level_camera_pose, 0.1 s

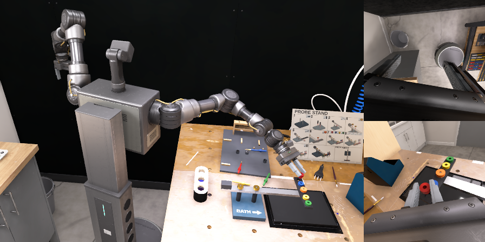R 596 923 1080, 51 44 -74, -82 0 -57, 25. L -714 738 1724, 0 100 0, 92 0 -39, 110. Base. Camera 1083, 1 51 86, 100 -2 0
R649731520551544426418500443025 L321685681500600500592500461110 B500500500

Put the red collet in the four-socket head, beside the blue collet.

R649733521551544426418499443022
